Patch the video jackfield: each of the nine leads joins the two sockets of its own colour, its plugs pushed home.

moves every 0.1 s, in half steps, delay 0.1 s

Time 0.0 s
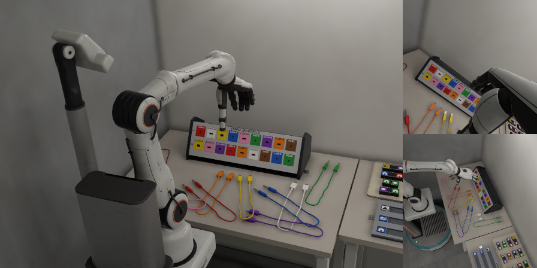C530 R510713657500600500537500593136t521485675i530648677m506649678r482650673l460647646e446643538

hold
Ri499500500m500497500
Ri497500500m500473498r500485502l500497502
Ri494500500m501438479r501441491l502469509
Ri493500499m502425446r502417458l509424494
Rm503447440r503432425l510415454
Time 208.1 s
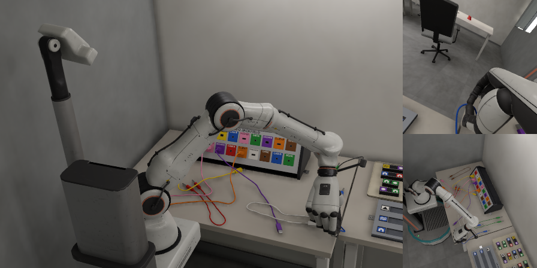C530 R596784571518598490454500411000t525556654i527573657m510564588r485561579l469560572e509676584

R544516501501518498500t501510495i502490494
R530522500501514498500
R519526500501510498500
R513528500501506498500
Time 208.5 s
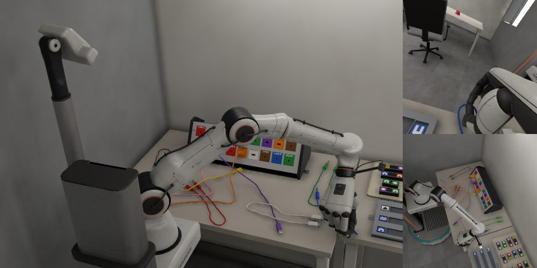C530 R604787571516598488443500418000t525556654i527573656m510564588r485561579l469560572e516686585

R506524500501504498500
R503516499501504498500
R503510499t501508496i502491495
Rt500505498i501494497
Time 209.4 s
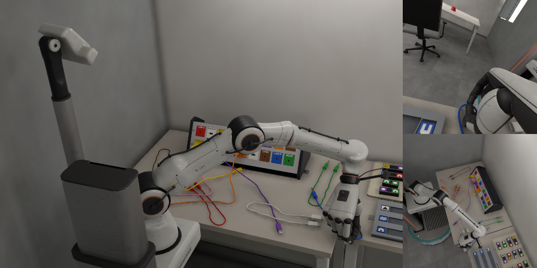C530 R607793571517598488439501421000t525556654i527573657m510564588r485561579l469560572e519693585

Rt499484501i497520500m499498512r500496510l501497509
Rt500482500i498522499m500499508r500497511l501498507
Rt500486500i498516500m500500504r500499508l500499503
Rt499492500i499506500m500500503r500500503l500500502
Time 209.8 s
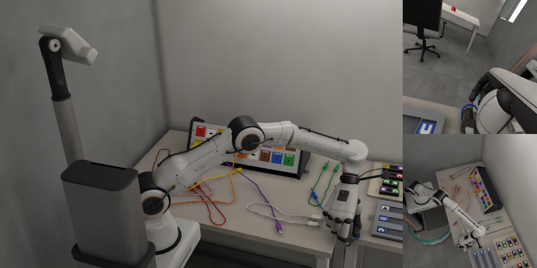C530 R607793571517598488439501421018t524539655i524594656m509562599r486557591l469556580e519693585

Rt500498500m500500506r500500502l500500502
Rl501500502
Rm500500503l501500502
hold
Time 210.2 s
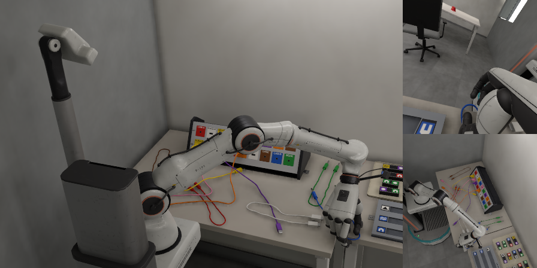C530 R607793571517598488439501421023t524535655i524598657m509562605r486557593l469556582e519693585

Rl500499502
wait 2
R498496499l501500500
hold
R498494499
R497494501
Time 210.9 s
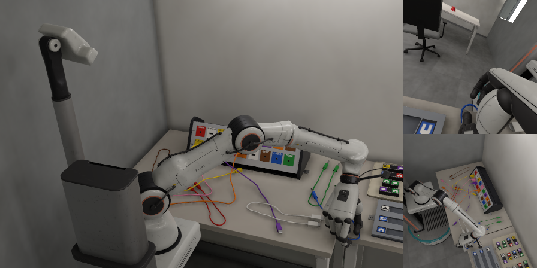C530 R607793571517598488439501421023t524535655i524598657m509562605r486557594l470555584e519692585

R497494501
R498492499
R498486499
R498476499
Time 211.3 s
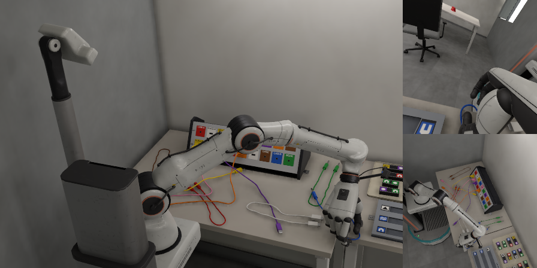C530 R607792571517598488439501421023t524535655i524598657m509562605r486557594l470555584e519692585

R498464499
R498458499
R498458499
R498464499
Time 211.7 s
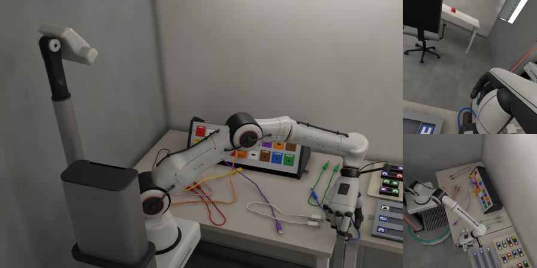C530 R607785571517598488439501420023t524535655i524598657m509562605r486557594l470555584e517689585

R498476499
R498486499
hold
hold
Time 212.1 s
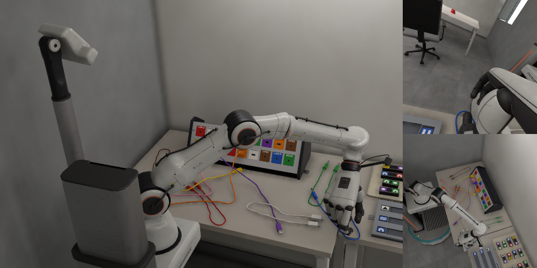C530 R607780571517598488439501420023t524535655i524598657m509562605r486557594l470555584e516687584

hold
R482490515496502499500t500502500i500499500
R463480534493502495500t500503499i500497499m500500499r500500499l500500499
R442476556492500493500t500502500i500498500m500500501r500501500l501500500
